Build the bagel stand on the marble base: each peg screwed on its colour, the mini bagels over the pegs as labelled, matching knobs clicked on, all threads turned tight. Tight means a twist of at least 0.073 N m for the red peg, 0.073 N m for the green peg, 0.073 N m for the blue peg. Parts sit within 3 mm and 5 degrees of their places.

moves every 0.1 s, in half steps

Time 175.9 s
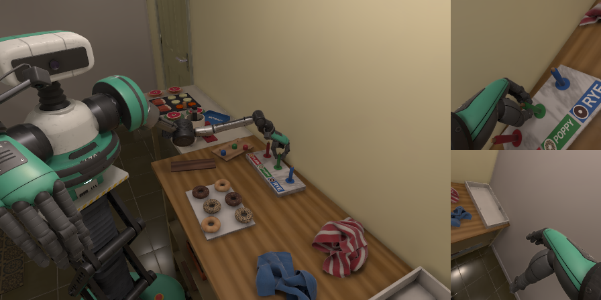C534 R442575317501600500584499446096t515488623i521606624m504606625r487607622l472604602e339550333 L565687518500600501400500503007t515464624i524443625m505442625r491460560l479461554e458649512

L502498499499600503500m500508497r500499497l500499498
L502500499498594501500
L500498500498570501500
L500498500498534501500
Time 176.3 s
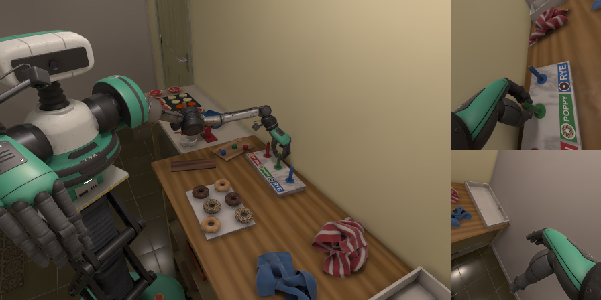C534 R442575317501600500584499446096t515488623i521606624m504606625r487607622l472604602e339550333 L565686518501600500419500559007t516465624i524443625m506443625r491459557l479460552e468637513

Lt501481493i498508497m500506497r499499499l500499499
hold
Lt501482494
Lt500492498i499504499m500503499
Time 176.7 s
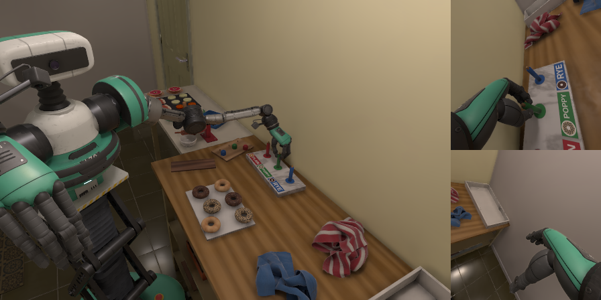C534 R442575317501600500584499446096t515488623i521606624m504606625r487607622l472604602e339550333 L565686518501600500424501565007t516464624i524443625m506442625r490458556l478459551e469636513

L499500498500498500500t500501500i500501500m500501500r501501501l500501501
L500500500500488500500t500501500i500499500m500499500
L500500500500474500500t500502500i500498500m500498500
L499500498500446500500t500501500i500497500m500497500e459550503
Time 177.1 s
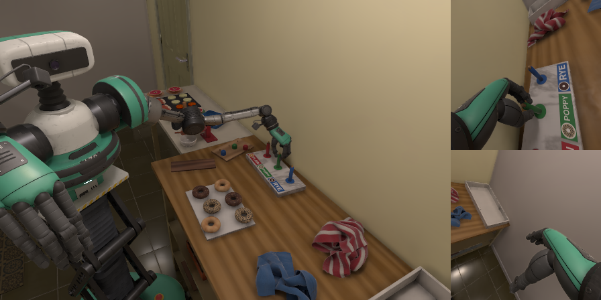C534 R442575317501600500584499446096t515488623i521606624m504606625r487607622l472604602e339550333 L565686518501600500419501558011t516467624i524441626m506441625r491459557l478460552e467638513

L499500498500414500500t500503500i500497500m500497500
L499500498500392500500m500497500
L499498496501386497500i500497500
L501498496501384497500m500498500r499501502l500500502
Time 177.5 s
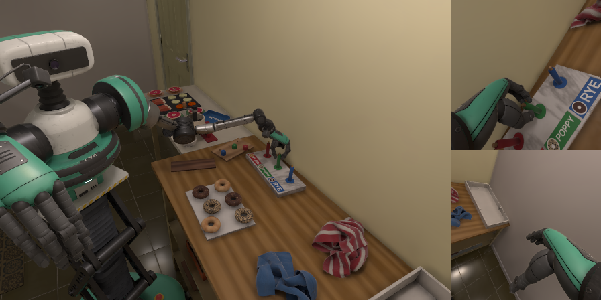C534 R442575317501600500584499446096t515488623i521606624m504606625r487607622l472604602e339550333 L565686518500600500400500492017t516470624i524438626m506438625r491459557l478460552e458650512

L501500497501384497500r499499505l501501505
L501500497501384497500m501499500r499500505l501501504
L501500497500384500500t499500500r500500503
L500500500500390500500r500500502l500500502
